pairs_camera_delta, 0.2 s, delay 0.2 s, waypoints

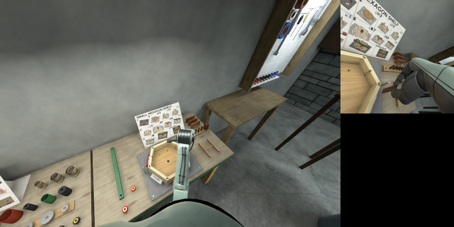R 124 210 797, 20 76 62, 20 -65 73, 1, tips 20 42 148, 22 70 149, 8 54 76, -13 51 68. Base. Head 28 42. Camera 902, 0 -74 -67

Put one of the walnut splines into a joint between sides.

position x=-11 y=+76 z=-57 rotation rx=+0.2 ry=+14.2 rz=+12.3 grip=-1 thumb thumb_x=+2 thumb_y=+15 thumb_z=-5 index index_x=+2 index_y=-16 index_z=-6 middle middle_x=+0 middle_y=+0 middle_z=+0 | base forward=+0 left=+0 turn_left=+0.0 | head pan=+0.4 tilt=+0.0
